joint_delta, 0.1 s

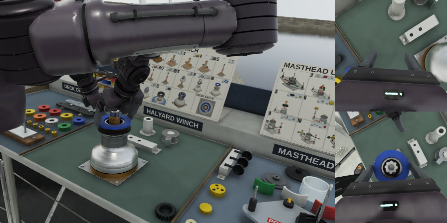R joints 105 53 -114 125 -45 -1 -87, 431 -69 169, 19 46 -87, 93 -38 0, 103. L joints 99 33 -123 96 -38 -6 -66, 570 94 83, 34 -25 -91, -60 -80 -1, 80. Torso joints 806. Base. Camera -148 -561 501, 82 44 -37, 50 -86 8

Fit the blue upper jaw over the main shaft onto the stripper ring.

R500500500500500500500507 B500500500
